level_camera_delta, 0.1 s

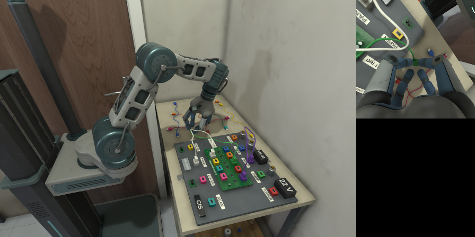R 48 502 671, -34 94 1, -20 -8 98, 22, tips 0 -22 157, 21 0 157, 0 19 156, -19 0 156. Base. Camera 562, -3 56 83, 100 5 0

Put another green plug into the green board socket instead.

R503497496485531501498t500502500i496500499m500500500r500500500 B500500500
